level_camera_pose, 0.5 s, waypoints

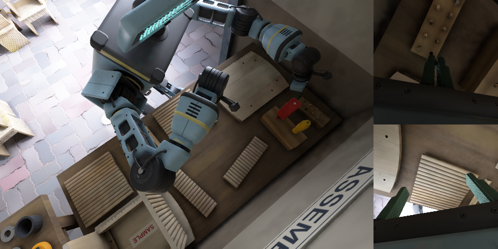R 49 680 297, 0 100 0, -35 0 -94, 110. L 463 800 413, 27 93 -24, -57 -5 -82, 6. Base. Camera 880, -6 94 33, 100 6 0
R512670324500600500465500406110 L616700353527593476443495418006 B500500500

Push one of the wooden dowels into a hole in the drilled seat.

L578692362520593468454479413000
